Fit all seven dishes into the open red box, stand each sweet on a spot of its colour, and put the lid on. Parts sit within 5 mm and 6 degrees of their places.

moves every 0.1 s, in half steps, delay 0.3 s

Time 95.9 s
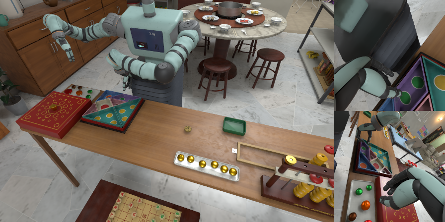C544 R365625487500600501554500416012t513527604i518552605m503552605e360621564 L442659462484594469460465416022t512481606i517437608m504456598e499607421

Lt500503499m500499495
Lm500500498
hold
hold
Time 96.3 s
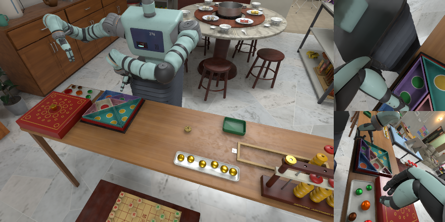C544 R365625487500600501554500416012t513527604i518552605m503552605e360621564 L442659462484594469460465416059t513510604i513412604m505463564e499607421

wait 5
L509496495500494500500t500491501i500505501
L519496485502484500500t500485501i500511501
L533498471502472498500t500485501i500512501
L548498457504460499500t500488500i500509499
L562498441504448499500t500494500i500509499e592506473
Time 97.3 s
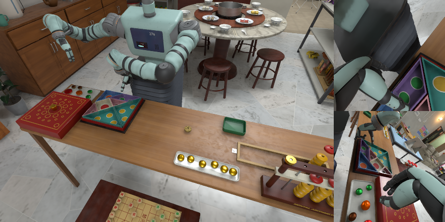C544 R365625487500600501554500416012t513527604i518552605m503552605e360621564 L443659461485594468463465414053t513506604i513415605m505463562e500607420

L572498431506440499500t500494500i500504500e609506476
L575496427506436499500i500506500e618500483
L575496427506436499500i500503500
L575498427506436501500t500493500i500507500m500500498
